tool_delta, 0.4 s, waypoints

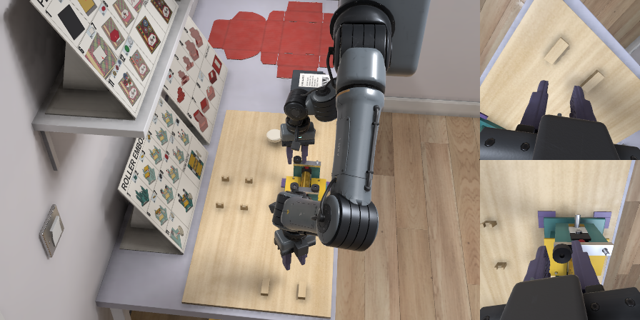R 125 1363 1366, 1 100 0, 100 -1 6, 32. L 96 1381 1002, 0 100 0, -93 0 -37, 32. Base. Camera 1498, -2 71 71, 100 3 0

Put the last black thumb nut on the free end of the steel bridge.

R511504479500501490508 L500500500 B500500500
